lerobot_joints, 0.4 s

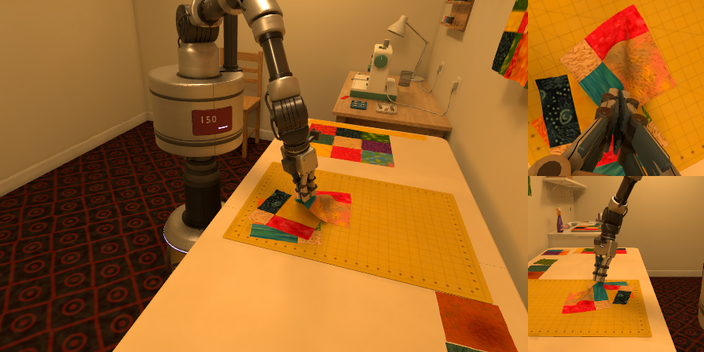R joints -4 66 81 33 39 59, 562 129 819, -5 34 -94, 99 15 0, 2. Torso joints 118. Camera 1199 -369 1305, -76 43 -48, 46 88 5
{"j1.pos": -4.3, "j2.pos": 65.6, "j3.pos": 81.4, "j4.pos": 33.2, "j5.pos": 39.1, "j6.pos": 58.5, "grip.pos": 1, "t1.pos": 118.4}

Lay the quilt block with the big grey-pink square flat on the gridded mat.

{"j1.pos": 5.7, "j2.pos": 67.5, "j3.pos": 78.2, "j4.pos": 29.9, "j5.pos": 42.8, "j6.pos": 53.8, "grip.pos": 4, "t1.pos": 118.4}
